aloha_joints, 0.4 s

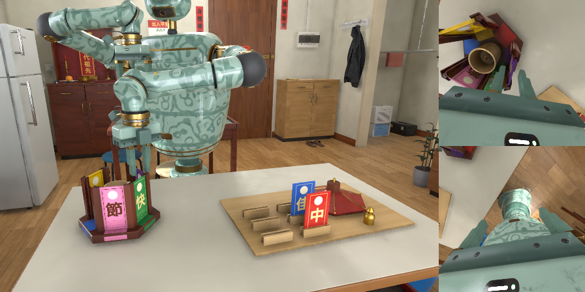R joints 119 15 -79 123 -101 113 -107, 285 -18 336, 0 0 -100, 0 -100 0, 110. L joints 95 38 -96 96 116 -97 -24, 511 183 133, 0 -1 -100, -93 37 0, 28. Torso joints 305. Base. Camera 1059 694 403, -86 -43 -28, -45 89 0
[1.656, 0.667, -1.680, 1.674, 2.033, -1.701, -0.415, 0.25, 2.080, 0.266, -1.372, 2.146, -1.768, 1.977, -1.865, 1.00, 0.305, 0.000, 0.000, 0.000]

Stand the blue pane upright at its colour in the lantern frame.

[1.778, 0.785, -1.696, 1.769, 2.154, -1.778, -0.247, 0.25, 2.081, 0.263, -1.372, 2.144, -1.768, 1.977, -1.864, 1.00, 0.305, 0.000, 0.000, 0.000]
